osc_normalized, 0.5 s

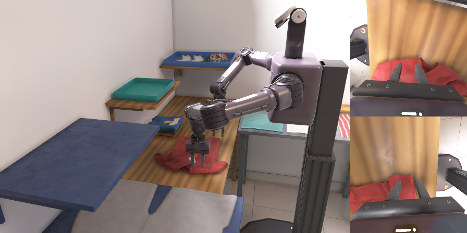R 403 -236 827, 0 1 -100, -100 2 0, 40. L 443 138 838, 0 0 -100, 100 10 0, 36. Base. Camera 161 1365 1624, 28 -88 -39, -96 -29 -3

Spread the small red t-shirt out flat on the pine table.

[-0.022, -0.002, -0.015, 0.000, 0.000, 0.000, 0.27, -0.003, -0.020, -0.026, 0.001, -0.005, 0.036, 0.35, 0.000, 0.000, 0.000]
